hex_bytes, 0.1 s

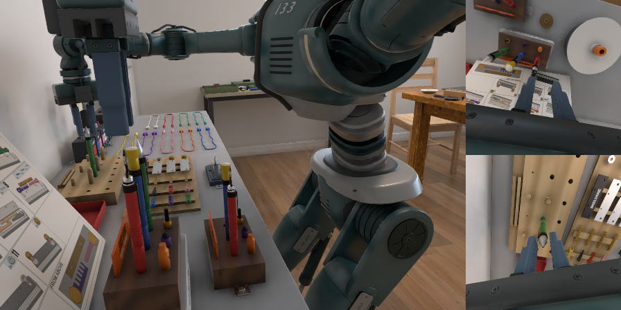R -383 192 868, 1 100 1, 81 -1 59, 21. L -112 63 328, -2 100 1, 16 2 -99, 27. Base. Camera 354, -1 30 95, 100 5 0

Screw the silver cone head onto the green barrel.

8007FF8007F1802521CEE800800800800800800C22800800800
